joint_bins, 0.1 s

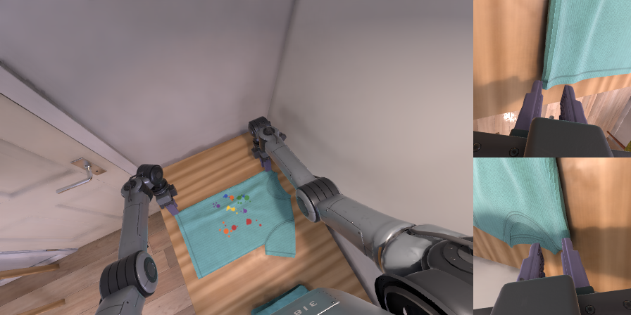R joints 25 2 2 45 -3 -99 -90, 432 -274 62, -50 0 -87, 87 0 -50, 25. L joints 31 -4 1 33 -37 -95 -50, 431 156 62, -50 0 -87, -87 1 50, 25. Torso joints 652. Base. Camera 211 -24 959, 33 -16 -93, -43 -90 0

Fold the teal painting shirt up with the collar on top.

122 128 128 138 128 125 129 127 120 127 130 142 122 123 134 127 128 128 128 128
